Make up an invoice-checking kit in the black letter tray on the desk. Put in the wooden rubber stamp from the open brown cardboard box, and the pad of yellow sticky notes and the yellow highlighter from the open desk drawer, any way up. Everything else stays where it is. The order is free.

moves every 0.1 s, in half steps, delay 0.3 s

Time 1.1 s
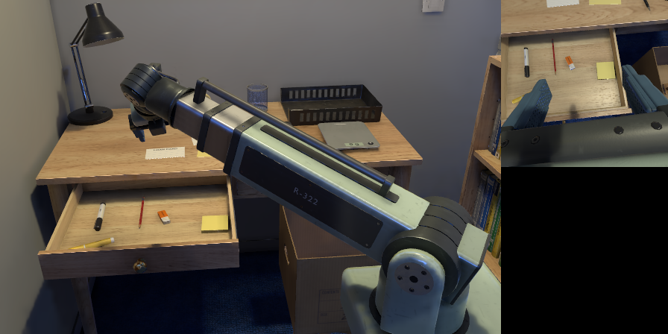C527 R449618521502573568599487511094e468583469

hold
R498516506506496502500
R497542516514490503500
R498570524522484505500
R496588530526480506500
R496598534531476508500
R496596536531476508500
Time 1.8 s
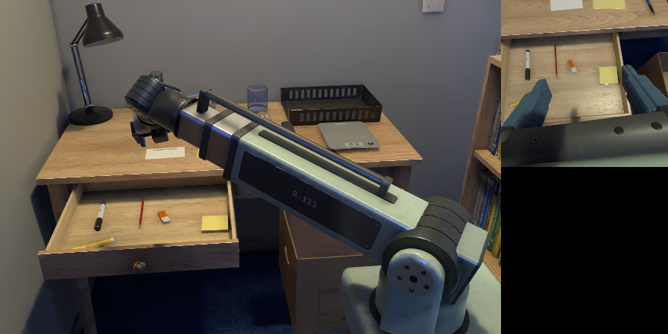C527 R449624523498569573598487515094e470588469

R498594534529474508500
R498592534527472508500
R502592536524470506500
R506586534520468505500
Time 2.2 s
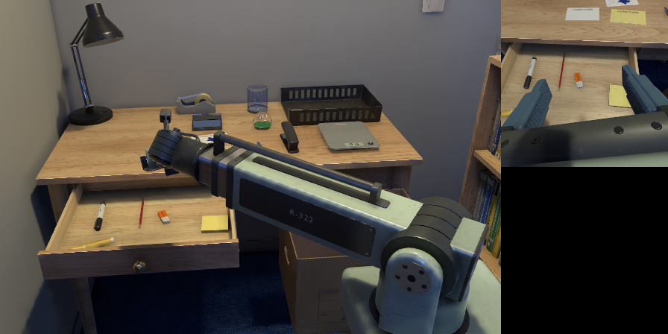C527 R448643531482551584595488528094e478612468

R512584533518466503500
R516576531516464503500
R520570527510462499500
R523560521504462498500
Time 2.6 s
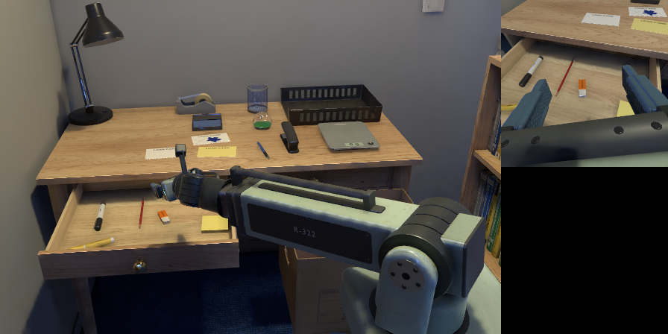C527 R448662538462536585588486546094e488635472

R523544517504466496500
R521532513502474496500
R516524507498480494500
R514522505495482492500
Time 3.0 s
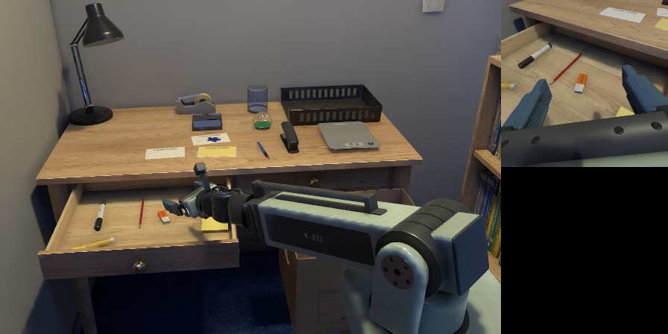C527 R453675543440530574573482566094e501649481

R514520505495482492500
R519520509493478490500
R525522512491472487500
R529522514487468481500
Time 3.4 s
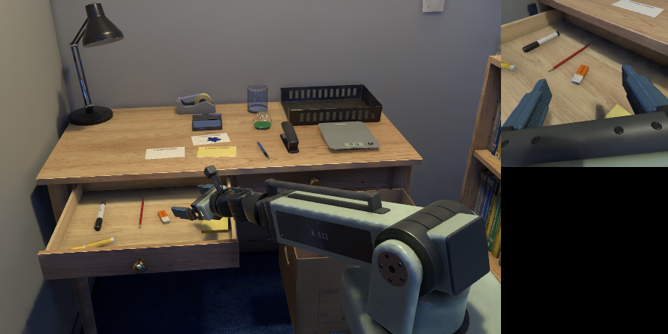C527 R456680545431533564561480576094e509652488

R529518514485468479500
R527514514484470477500
R527512512484472477500
R525508510484474475500
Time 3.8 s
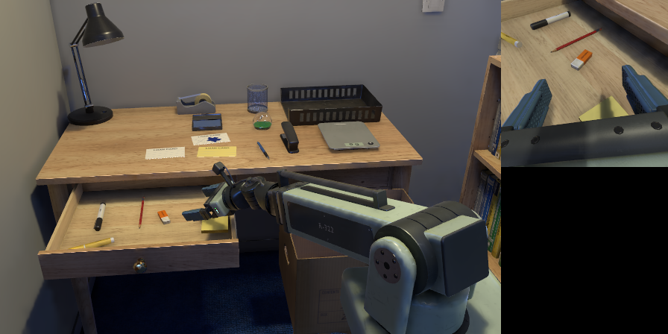C527 R461684547424545546542480588094e516651498

R525506510482474473500
R523506511482476473500
R523506513482476473500
R521508509484478475500
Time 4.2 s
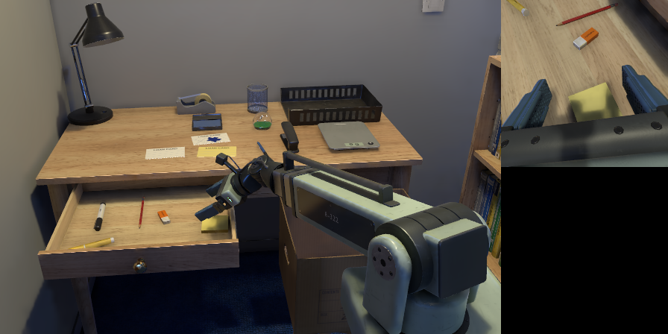C527 R467686550426563525521485597094e519646512

R517508509484480477500
R510518505489484481500
R502530506493490486500
R498528502496496494500
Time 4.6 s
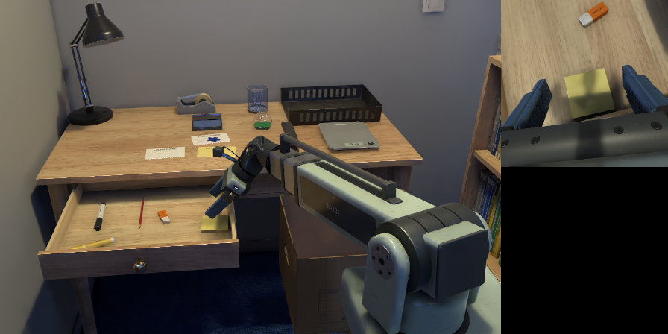C527 R471687552437577506502495600094e518640525

hold
hold
hold
R494518498
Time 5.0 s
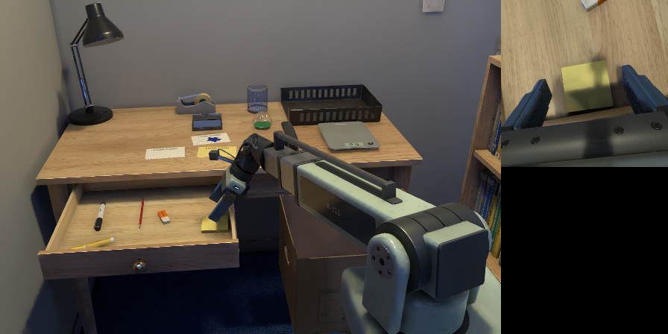C527 R472692553443582498496500600094e515641531

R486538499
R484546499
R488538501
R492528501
